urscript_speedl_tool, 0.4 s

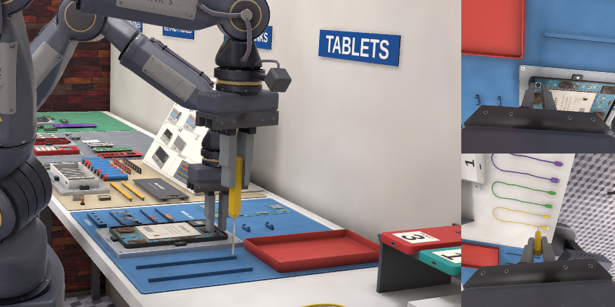R 16 226 1047, 0 100 0, -77 0 -63, 15. L -12 412 1460, 0 100 0, -91 0 -41, 14. Base. Camera 1301, 1 18 98, 100 -4 0

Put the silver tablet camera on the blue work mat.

speedl(in_tool([0.000, 0.000, 0.000, 0.00, 0.00, 0.00]), a=5) # right
rq_move(255) # right
speedl(in_tool([0.002, -0.001, 0.009, 0.00, 0.00, 0.00]), a=5) # left
rq_move(222) # left
set_base([0.000, 0.000, 0.000])
